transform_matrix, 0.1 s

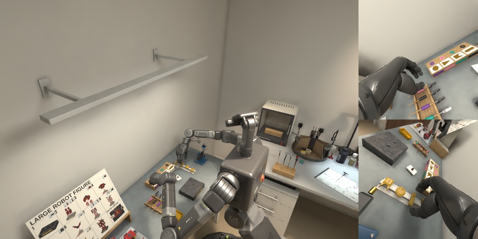R 532 -215 823, 0 3 -100, 0 100 3, 53, tips 15 13 124, 24 81 126, 6 81 125, -10 40 66, -22 39 60. L 476 158 912, 19 -23 -96, -98 3 -20, 17, tips 15 -31 124, 24 -63 126, 6 -63 125, -10 -40 66, -22 -39 59. Base. Camera -230 941 1961, 50 -72 -48, -82 -57 0
right matrix: -1.000 0.004 0.001 0.532 0.004 1.000 0.030 -0.215 -0.001 0.030 -1.000 0.823; gripper: 0.053; thumb: 0.015 0.013 0.124; index: 0.024 0.081 0.126; middle: 0.006 0.081 0.125; ring: -0.010 0.040 0.066; little: -0.022 0.039 0.060
left matrix: -0.078 -0.980 0.185 0.476 -0.974 0.034 -0.226 0.158 0.215 -0.198 -0.956 0.912; gripper: 0.017; thumb: 0.015 -0.031 0.124; index: 0.024 -0.063 0.126; middle: 0.006 -0.063 0.125; ring: -0.010 -0.040 0.066; little: -0.022 -0.039 0.059
base: 0.000 0.000 0.000

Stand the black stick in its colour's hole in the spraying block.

right thumb: 0.015 0.012 0.124; ring: -0.010 0.040 0.067; little: -0.021 0.039 0.060
left matrix: -0.022 -0.980 0.199 0.470 -0.999 0.012 -0.052 0.189 0.049 -0.200 -0.979 0.894; index: 0.024 -0.063 0.125; middle: 0.006 -0.062 0.125; little: -0.021 -0.039 0.059
